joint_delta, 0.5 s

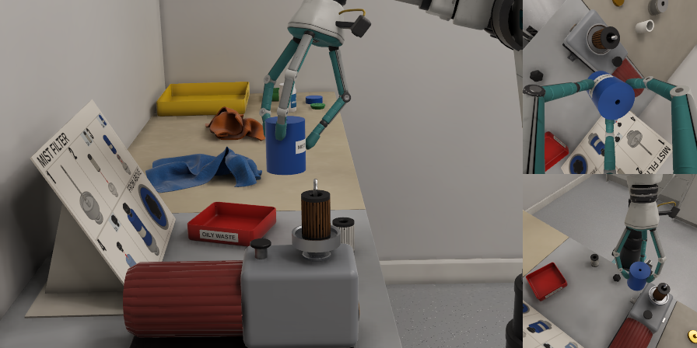R joints 107 12 -82 98 -93 80 -105, 484 187 290, 30 30 -91, 92 16 36, 54, tips 0 -34 199, 29 17 199, -29 16 199. Torso joints 312. Camera 508 1305 577, 1 -96 -30, -100 0 -3

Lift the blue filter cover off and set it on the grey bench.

R427575419568399445564485t500518496i479487494m523486493
